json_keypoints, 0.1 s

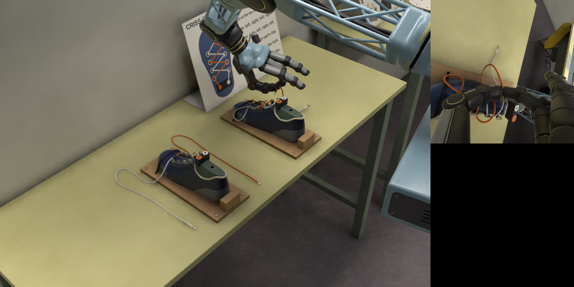R 654 -355 124, -58 -28 -76, -78 -5 62, 0, tips 0 -11 159, 30 95 176, 0 8 161, -30 95 176. Base. Camera 60 969 1087, 41 -66 -63, -86 -52 -2
{"arm": {"points": [723.7, -321.4, 215.9, 661.4, -354.3, 118.3, 645.7, -355.4, 130.7], "thumb": [0.0, -11.4, 158.6], "index": [30.3, 95.1, 176.4], "middle": [0.0, 8.3, 161.0], "ring": [-30.3, 95.4, 176.2]}, "base": [0.0, 0.0, 0.000]}

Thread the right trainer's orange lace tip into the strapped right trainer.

{"arm": {"points": [722.2, -312.1, 215.7, 659.9, -345.1, 118.1, 644.2, -346.1, 130.5], "thumb": [0.0, 6.3, 146.3], "index": [30.3, 94.9, 176.5], "middle": [0.0, -19.9, 139.8], "ring": [-30.3, 95.2, 176.3]}, "base": [0.1, 0.0, 0.000]}
